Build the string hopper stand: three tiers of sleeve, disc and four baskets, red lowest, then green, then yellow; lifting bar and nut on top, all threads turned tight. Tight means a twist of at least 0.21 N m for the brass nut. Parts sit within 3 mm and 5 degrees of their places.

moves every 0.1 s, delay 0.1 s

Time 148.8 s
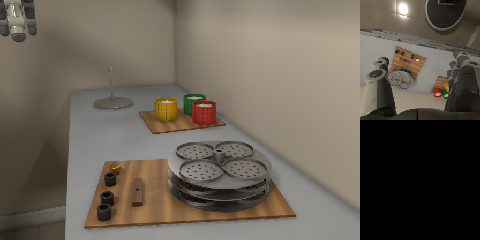C519 R413510424500600500456500590152t500408676i530590678m500590678r470590678e324406450

hold
B505500500
B516500500
B531500500
B545500500
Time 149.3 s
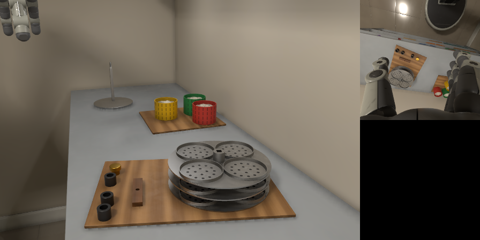C519 R416510425500600500456500590152t500408676i530590678m500590678r470590678e327406451

B553500500
B555500501
B552500501
B544500500
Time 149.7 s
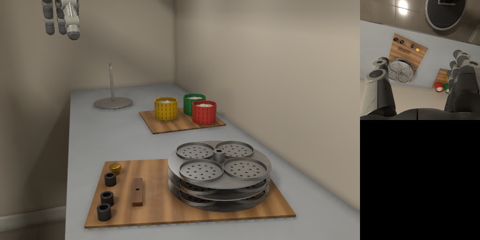C519 R438510436500600500456500590152t500408676i530590678m500590678r470590678e347406461

B532500500
B516500500
B504500495
B499500485
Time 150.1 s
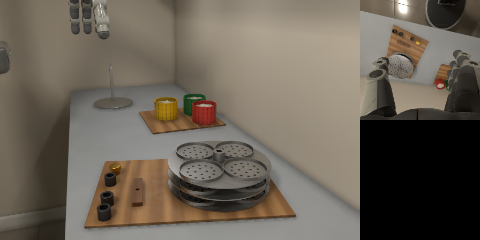C519 R449510441500600500456500590152t500408676i530590678m500590678r470590678e360406467

B499500477
B500500481
hold
hold
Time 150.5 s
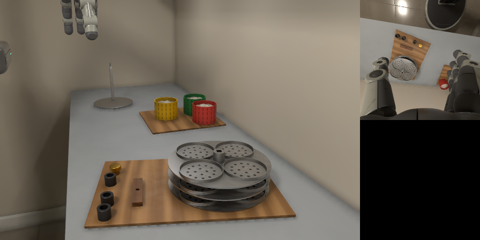C519 R446510434500600500461500592152t500408676i530590678m500590678r470590678e359406466

hold
hold
hold
hold
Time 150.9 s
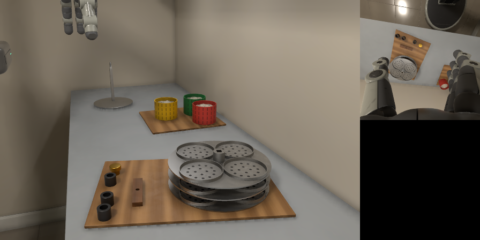C519 R446510435500600500461500592152t500408676i530590678m500590678r470590678e359406466

Rt500502499i500507497m500500499r500500499
Rt500496497i500517491m500495501r500495501
Rt500515505i500517491m500482505r500482505
Rt500522507i500517490m500482505r500482505
Ri500516489m500482504r500482504
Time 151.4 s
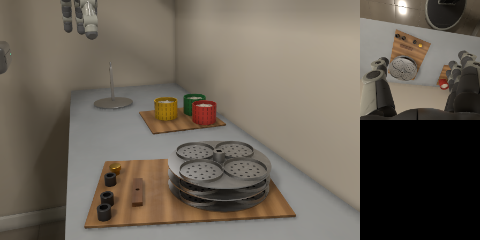C519 R446510435500600500461500592152t500409675i530603672m500584680r470584680e359406466

Rt500516504i500515489m500482503r500482503
Rt500511502i500511491m500482502r500482502
Rt500508501i500507494m500483501r500482501
Rt500507500i500505496m500487500r500482500
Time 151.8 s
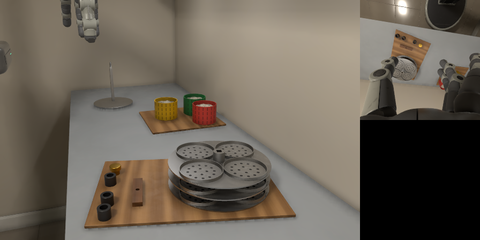C519 R446510435500600500461500592107t500431683i530621660m500561684r470561684e359406466

Rt500507500i500502498m500490499r500482499
Rt500507500i500502499m500492499r500482499
Rt500508499i500501499m500494498r500482497
Rt500508499m500494498r500482497
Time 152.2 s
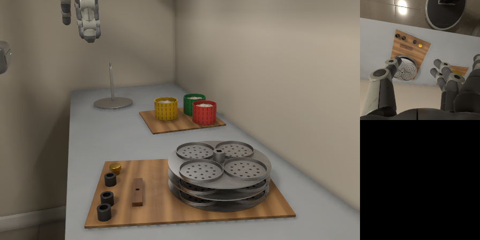C519 R446510435500600500461500592084t500439683i530625656m500546684r470539684e359406466

R501503498500502501500t500508499m500495498r500483496
R502506495499504502500t500508498i500504496m500494498r500483495
R503509492499506502500t500509498m500494498r500483495
R503511492499506502500t500509498i500506495m500495498r500484494
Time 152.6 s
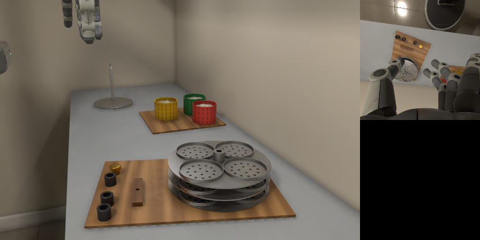C519 R446511433498600499464500593068t500448682i530622659m500539681r470518680e360407464

R503516491499507503500t500510497m500495498r500484493
R504520490499509504500t500510496i500502498m500497498r500485492
R504523488499509504500t500509496r500485492
R504524488499509504500r500486490
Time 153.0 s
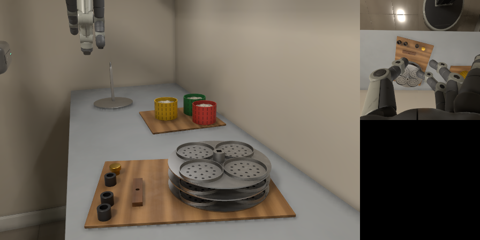C519 R448518429494600499475500597051t500459679i530627655m500533679r470499672e366410458

R504523488499510504500r500486490
R504523488499510504500r500490492
R505524488499509504500r500493493
R504524488499509504500r500496494
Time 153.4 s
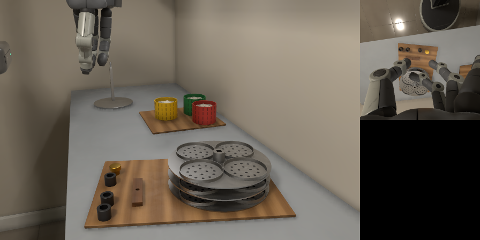C519 R449529424487599499490499599044t500465676i530627655m500533678r470482660e374416450

R504523488499509504500r500497495
R504523488500510504500r500498495
R505524487500510504500r500498495
R505524487500509504500r500498495
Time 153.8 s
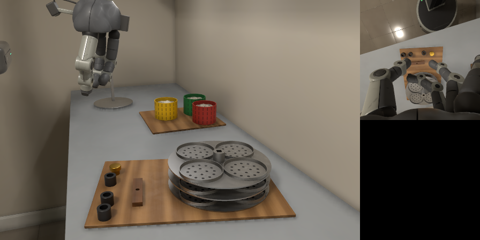C519 R451539418480598501505500600044t500465676i530627655m500533678r470478654e383423444

R504523488500509504500r500498495
R504522488500509504500r500498495e515521485
R504523488500509504500r500499495
R504523487501510503500r500499495
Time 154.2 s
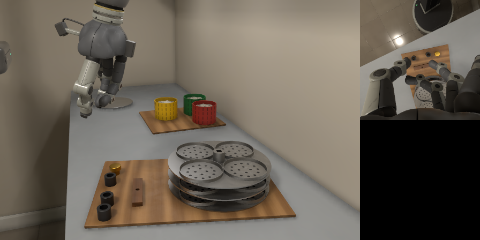C519 R453550413474596505519500598044t500465676i530627655m500533678r470476647e391433437

R504523488501510503500r500499495
R504522487501509504500r500499495
R504522487501509504500r500499495
R504523487501510504500r500499495
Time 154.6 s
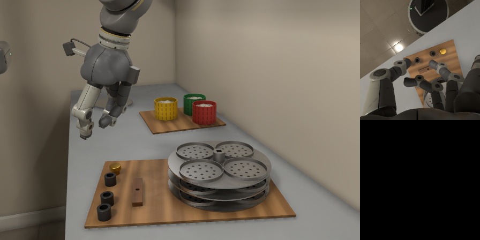C519 R455560407469594511534500594044t500465676i530627655m500533678r470474641e398443431

R504523488501510503500r500500495
R504523488502509503500r500500495
R504523488502509504500r500500495
R504523487502509504500r500500495
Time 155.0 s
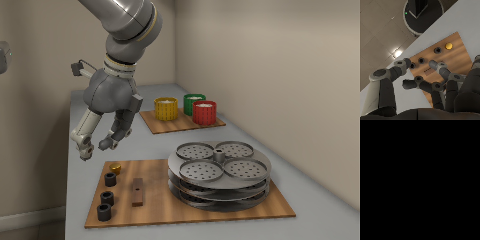C519 R456570402466592519547500588044t500465676i530627655m500533678r470474635e404456427

R504523487502509503500r500500495
R503523487502509503500r500500495
R503524488502509503500r500500495
R503524489502508502500r500500495
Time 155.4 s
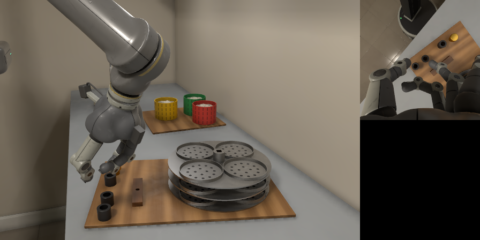C519 R458580396463589527560500580044t500465676i530627655m500533678r470474628e409472423

R503520491501507502500r500501495
R501516493501505501500r500501495
R501514496501503501500r500501495
R501512497500503501500
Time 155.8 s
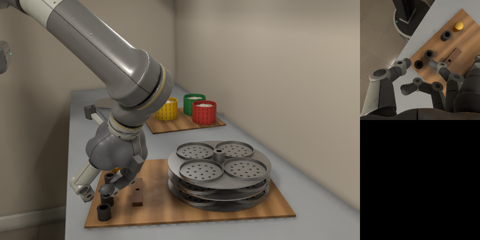C519 R459590392464587533568500574044t500465676i530627655m500533678r470474622e411487421

R501507499500502500500
hold
hold
hold
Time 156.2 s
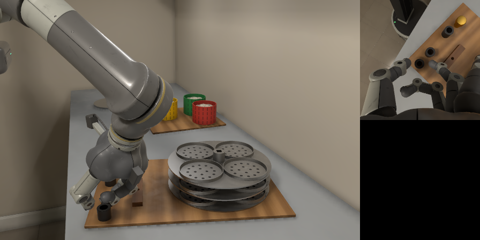C519 R459593391464587535570500571044t500465676i530627655m500533678r470475619e411493421

hold
R500508499
R501517499500499500500
R501519500
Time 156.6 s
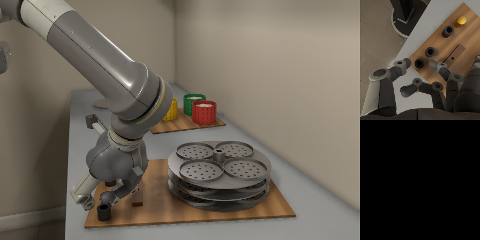C519 R459594391464587535570500572044t500465676i530627655m500533678r470475619e411494421

R500515501
R499508500
hold
hold
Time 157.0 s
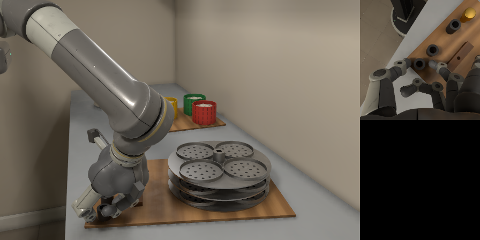C519 R459601391464586535569500572044t500465676i530627655m500533678r470475619e412500421

hold
R500500500t500510500m500490500
hold
Rm500490500
Rm500489499
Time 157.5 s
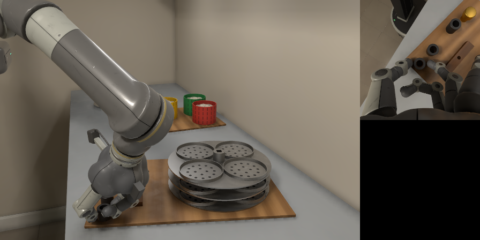C519 R459601391464587535569500572032t500471676i530627655m500526678r470475619e412500421

Rt500503500m500489499
Rt500504499m500488498
Rt500507498m500488497
Rt500510497m500489497
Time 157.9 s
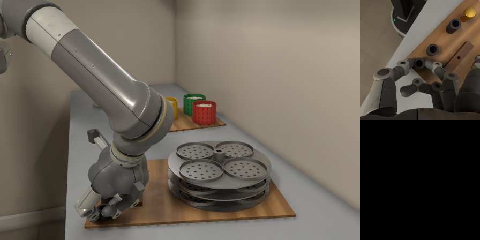C519 R460601391464587535569500572025t500472677i530627655m500520679r470475619e412500421

Rt500512497
Rt500514496
hold
hold
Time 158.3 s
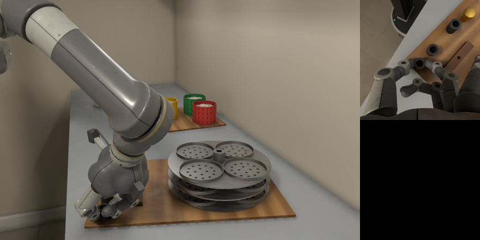C519 R459601391464587535569500572024t500475676i530627655m500522680r470475619e412500421

R500494501
R500486501
R499477505500501500500
R498471511
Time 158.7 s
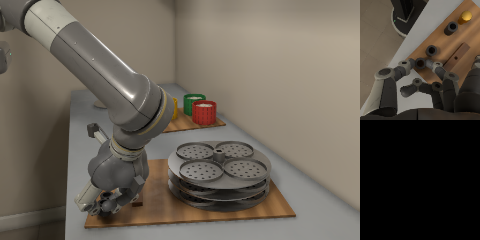C519 R459597392464587535569500572024t500476676i530627655m500523680r470475619e412497421

R497468523e492452500
R496469535
R494473542
R493478547
